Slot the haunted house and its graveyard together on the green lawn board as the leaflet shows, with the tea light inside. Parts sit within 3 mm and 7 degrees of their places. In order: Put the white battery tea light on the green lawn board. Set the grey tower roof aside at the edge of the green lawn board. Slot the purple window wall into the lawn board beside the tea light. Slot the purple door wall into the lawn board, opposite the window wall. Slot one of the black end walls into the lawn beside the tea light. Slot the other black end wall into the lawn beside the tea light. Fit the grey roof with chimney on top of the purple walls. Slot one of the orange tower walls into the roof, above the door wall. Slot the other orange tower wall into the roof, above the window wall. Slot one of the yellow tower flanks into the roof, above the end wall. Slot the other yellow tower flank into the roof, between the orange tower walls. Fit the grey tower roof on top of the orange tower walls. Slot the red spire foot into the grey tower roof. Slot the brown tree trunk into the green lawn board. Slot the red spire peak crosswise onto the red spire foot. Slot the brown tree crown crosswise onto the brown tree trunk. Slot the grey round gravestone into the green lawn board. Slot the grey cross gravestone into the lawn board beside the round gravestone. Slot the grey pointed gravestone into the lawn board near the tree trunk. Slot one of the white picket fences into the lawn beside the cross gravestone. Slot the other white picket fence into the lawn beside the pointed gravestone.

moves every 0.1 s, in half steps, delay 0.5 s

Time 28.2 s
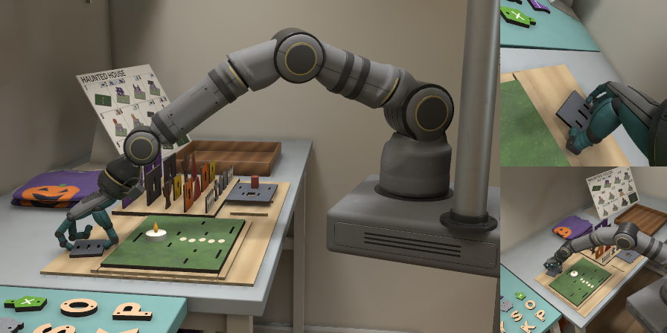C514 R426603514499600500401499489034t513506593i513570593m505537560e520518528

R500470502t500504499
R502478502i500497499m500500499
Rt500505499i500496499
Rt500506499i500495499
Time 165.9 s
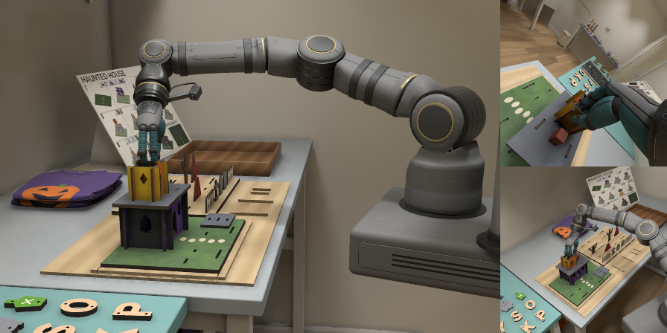C514 R457565521502599489489489401010t513527605i518550606m503550605e533523549

hold
R500484502
R499468504
R499460506
R501462506
R501474504
hold
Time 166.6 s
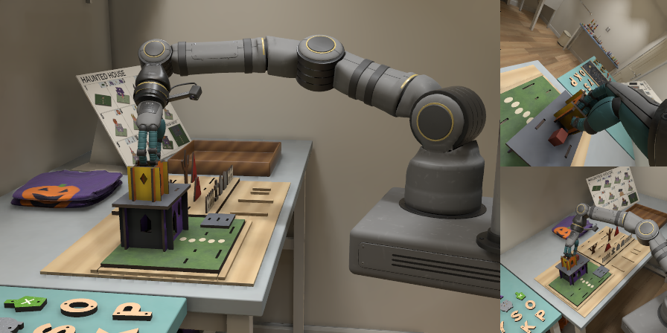C514 R457565521502599489489489401016t513525604i518554605m503553605e533523549

hold
hold
hold
Rt500499501i500501501
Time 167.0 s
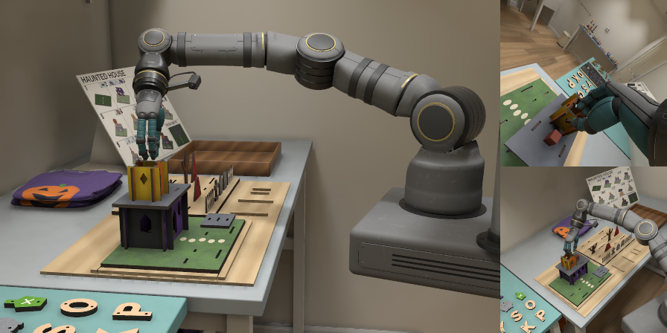C514 R456559522502599489489489401016t513525604i518554605m503553605e533522547

Rt500492502i499510502m501494495
Rt500480502i498523502m501484480
Rt500471500i496530499m502485468
Rt500472497i496525496m501491466
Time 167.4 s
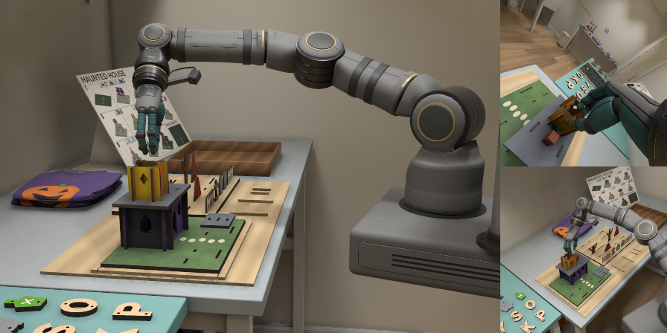C514 R456558522502599489489489401016t513525604i518554605m503553605e533522547

Rm500498477
Rm501499490
Rm500499495
hold
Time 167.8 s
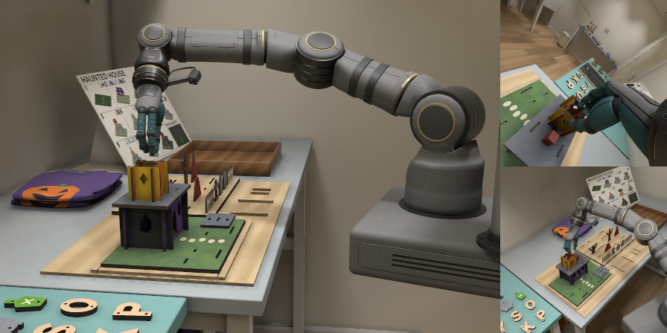C514 R456558522502599489489489401025t513518606i517564607m504546599e533522547

hold
hold
hold
hold
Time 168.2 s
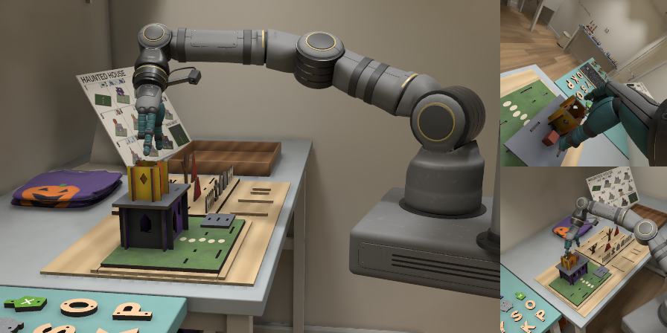C514 R456558522502599489489489401057t513491604i513585605m505537565e533522547

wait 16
R504486503t500509500i499495499
R505474505500504500500t500510498
R512474511502516500500t500509497i500495499e527476528
R518484514502528498500t500505498i500496498
R523494517502538498500t500505500i500494500m500500498
R525500517502542498500t500501499i500498497m501500500
